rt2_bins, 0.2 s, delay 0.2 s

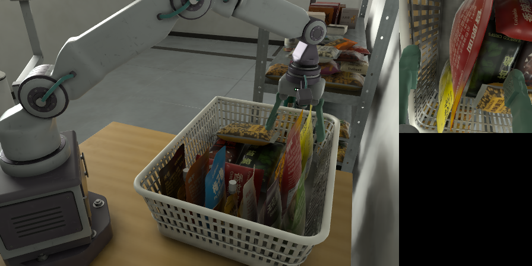R 537 -92 215, 0 0 -100, -65 76 0, 100. Camera 113 -592 560, 31 81 -49, 93 -36 -1

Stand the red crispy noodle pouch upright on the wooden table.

0 128 128 128 128 128 128 0
